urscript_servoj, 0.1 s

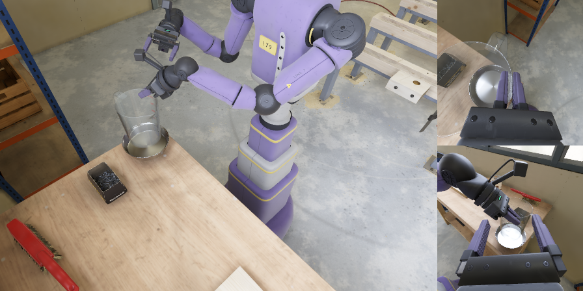R joints -1 13 47 125 91 -81 119, 322 -243 268, 79 61 -7, 60 -76 24, 68. L joints 54 -11 -57 73 -147 57 1, 415 -205 191, 43 -65 -62, -86 -50 -8, 7. Torso joints 482. Camera 721 440 784, -44 -46 -78, -74 68 2
servoj([-0.0146, 0.2236, 0.8120, 2.1885, 1.5908, -1.4153, 2.0781]) # right
rq_move(0) # right
servoj([0.9404, -0.1854, -0.9888, 1.2676, -2.5606, 1.0027, 0.0151]) # left
rq_move(230) # left
set_torso([0.482])

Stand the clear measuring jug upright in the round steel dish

servoj([0.9285, -0.1752, -1.0211, 1.2396, -2.5582, 0.9495, 0.0161]) # left
rq_move(255) # left
